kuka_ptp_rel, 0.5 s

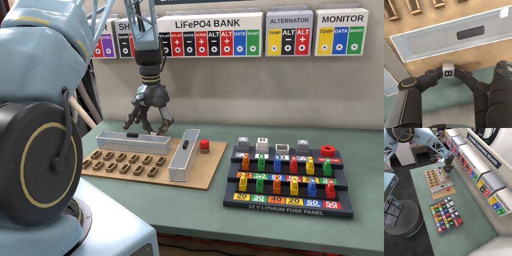R joints -30 50 12 90 -12 40 -54, 632 470 47, -1 3 -100, -20 98 3, 20, tips 0 -22 174, 30 114 166, 0 21 177, -30 114 166. Torso joints 495. Camera -12 -388 527, 63 66 -41, 70 -71 -6

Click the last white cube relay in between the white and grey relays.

PTP_REL {A1 0.23, A2 -1.01, A3 0.24, A4 0.18, A5 0.15, A6 0.81, A7 -0.13}
GRIP(5.8)
SET_index({index_x 0.0, index_y -7.3, index_z 5.3})
SET_ring({ring_x 0.0, ring_y -4.2, ring_z 3.0})
